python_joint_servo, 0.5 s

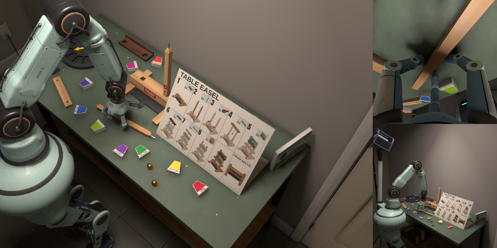R joints 15 34 131 36 16 120, 330 -57 21, -2 15 -99, -99 -16 -1, 51, tips 0 -33 146, 29 16 147, -29 17 147. Torso joints 308. Base. Camera -184 -900 1304, 43 39 -81, 67 -75 0
arm.servo_j([0.262, 0.589, 2.294, 0.636, 0.276, 2.098])
arm.gripper.move(0.051)
arm.move_thumb(0.000, -0.033, 0.146)
arm.move_index(0.029, 0.016, 0.147)
arm.move_middle(-0.029, 0.017, 0.147)
torso.move(0.308)
base.move(0.000, 0.000, 0.000)

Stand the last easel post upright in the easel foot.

arm.servo_j([0.261, 0.591, 2.295, 0.645, 0.273, 2.090])
arm.gripper.move(0.024)
arm.move_thumb(0.000, -0.020, 0.147)
arm.move_index(0.017, 0.010, 0.147)
arm.move_middle(-0.016, 0.009, 0.147)
